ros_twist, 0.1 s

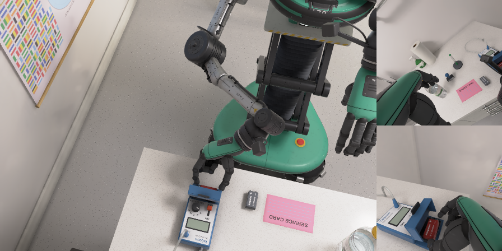R 656 -197 48, 58 -4 -81, 1 -100 6, 32, tips 15 14 125, 15 78 126, 6 44 72, -10 41 62, -22 40 56. L 564 56 297, 0 0 -100, -100 0 0, 96, tips 15 12 123, 21 -106 124, 4 -106 125, -13 -107 122, -28 -104 102. Camera 1050 -154 1024, -48 -12 -87, -24 97 0

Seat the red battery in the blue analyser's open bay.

right_twist: {linear: {x: 0.000, y: 0.000, z: 0.000}, angular: {x: 0.00, y: 0.00, z: 0.00}}
right_gripper: {position: 0.032}
right_thumb: {thumb_x: 0.000, thumb_y: 0.000, thumb_z: 0.000}
right_index: {index_x: 0.000, index_y: 0.000, index_z: 0.000}
right_middle: {middle_x: 0.000, middle_y: -0.001, middle_z: 0.012}
right_ring: {ring_x: 0.000, ring_y: -0.001, ring_z: 0.012}
right_little: {little_x: 0.000, little_y: 0.000, little_z: 0.000}
left_twist: {linear: {x: 0.000, y: 0.000, z: 0.000}, angular: {x: 0.00, y: 0.00, z: 0.00}}
left_gripper: {position: 0.096}
left_thumb: {thumb_x: 0.000, thumb_y: 0.000, thumb_z: 0.000}
left_index: {index_x: 0.000, index_y: 0.000, index_z: 0.000}
left_middle: {middle_x: 0.000, middle_y: 0.000, middle_z: 0.000}
left_ring: {ring_x: 0.000, ring_y: 0.000, ring_z: 0.000}
left_little: {little_x: 0.000, little_y: 0.000, little_z: 0.000}
